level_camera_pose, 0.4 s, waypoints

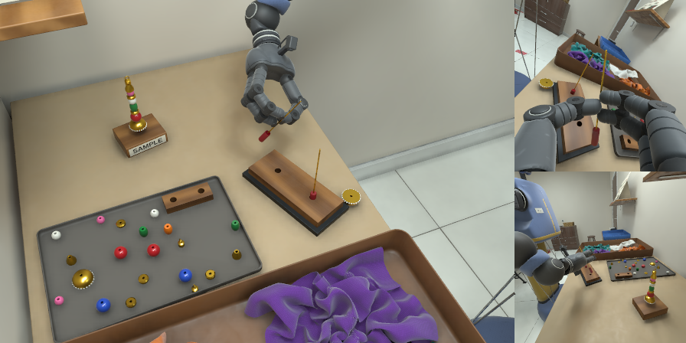R 49 673 730, 13 31 -94, -85 -46 -27, 0, tips 0 -10 158, 15 8 160, -15 6 160. Base. Camera 820, 1 75 66, 100 -1 0
R512668433513531406415454473000t500500500i500500500m500500500 B500500500

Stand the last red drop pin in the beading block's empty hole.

R512669428513514402405475484000t500502499i500499499m500498499
